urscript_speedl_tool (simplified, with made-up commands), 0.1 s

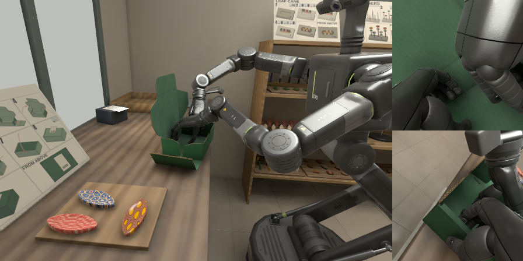R 33 350 941, -1 100 4, -4 4 -100, 2, tips 20 38 123, 23 57 124, 4 54 123, -12 51 120, -27 55 108. L -39 362 847, -25 96 7, 93 26 -24, 44, tips 15 -18 124, 21 -79 125, 4 -76 125, -13 -80 122, -28 -82 110. Base. Camera 1167, 1 35 94, 100 -4 0

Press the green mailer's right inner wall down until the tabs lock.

right: speedl(in_tool([0.000, 0.000, 0.000, 0.00, 0.00, 0.00]), a=5)
right: rq_move(255)
right: set_thumb([-0.001, -0.124, 0.039])
right: set_index([0.006, 0.057, 0.014])
right: set_middle([-0.002, 0.017, 0.004])
right: set_ring([-0.006, 0.011, -0.003])
right: set_little([0.000, 0.000, 0.000])
left: speedl(in_tool([0.000, 0.000, 0.000, 0.00, 0.00, 0.00]), a=5)
left: rq_move(41)
left: set_thumb([0.000, 0.000, 0.000])
left: set_index([0.000, 0.000, 0.000])
left: set_middle([0.000, 0.000, 0.000])
left: set_ring([0.000, 0.000, 0.000])
left: set_little([0.000, 0.000, 0.000])
set_base([0.000, 0.000, 0.00])
